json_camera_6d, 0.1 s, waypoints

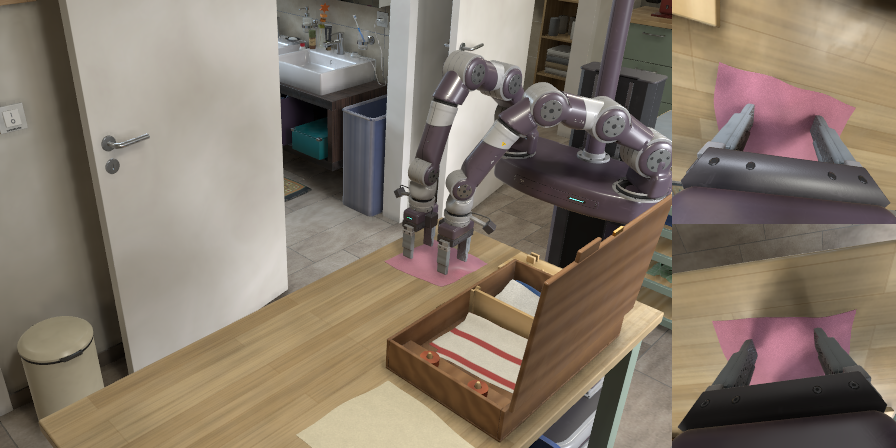R 226 62 1839, 0 88 47, 69 -34 64, 80. L 308 101 1776, -1 88 47, -68 34 -65, 80. Base. Camera 953, 0 -88 -47
{"right": {"position": [0.226, 0.062, 1.839], "rotation": [-0.728, -0.325, 0.603, 0.685, -0.341, 0.643], "gripper": 0.080}, "left": {"position": [0.308, 0.101, 1.776], "rotation": [0.730, 0.330, -0.599, -0.683, 0.340, -0.646], "gripper": 0.080}, "base": [0.000, 0.000, 0.000]}

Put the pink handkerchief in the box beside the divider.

{"right": {"position": [0.225, 0.068, 1.842], "rotation": [-0.728, -0.325, 0.604, 0.686, -0.342, 0.643], "gripper": 0.080}, "left": {"position": [0.307, 0.106, 1.779], "rotation": [0.730, 0.327, -0.600, -0.683, 0.347, -0.643], "gripper": 0.080}, "base": [0.000, 0.000, 0.000]}
